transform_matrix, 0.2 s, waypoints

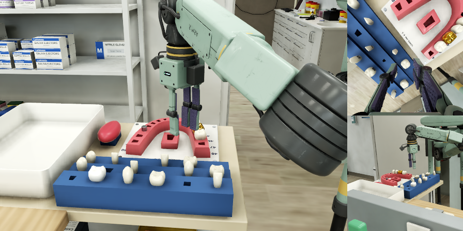R 567 -122 120, 0 0 -100, -81 -59 0, 37. Base. Camera 684 502 402, -14 -91 -38, -99 16 -1
matrix: 0.586 -0.811 0.000 0.567 -0.811 -0.586 -0.003 -0.122 0.003 0.001 -1.000 0.120; gripper: 0.037
base: 0.000 0.000 0.000

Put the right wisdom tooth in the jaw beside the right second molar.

matrix: 0.699 -0.715 0.001 0.584 -0.715 -0.699 -0.003 -0.096 0.003 0.001 -1.000 0.119
